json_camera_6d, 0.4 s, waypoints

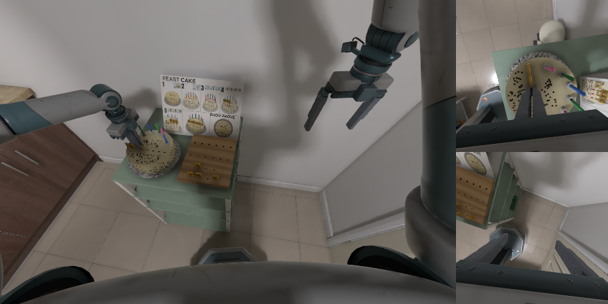R 322 -85 531, 0 59 81, 100 -4 3, 128. L -404 -28 763, 0 59 81, 16 -80 58, 5. Base. Camera 712, 0 -59 -81
{"right": {"position": [0.322, -0.085, 0.531], "rotation": [-0.056, -0.804, 0.592, 0.998, -0.044, 0.035], "gripper": 0.128}, "left": {"position": [-0.404, -0.028, 0.763], "rotation": [-0.987, -0.131, 0.093, 0.160, -0.798, 0.581], "gripper": 0.005}, "base": [0.000, 0.000, 0.000]}

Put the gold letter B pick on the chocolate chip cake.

{"right": {"position": [0.322, -0.085, 0.531], "rotation": [-0.056, -0.804, 0.593, 0.998, -0.043, 0.036], "gripper": 0.128}, "left": {"position": [-0.404, -0.027, 0.764], "rotation": [-0.987, -0.131, 0.093, 0.160, -0.797, 0.582], "gripper": 0.026}, "base": [0.000, 0.000, 0.000]}
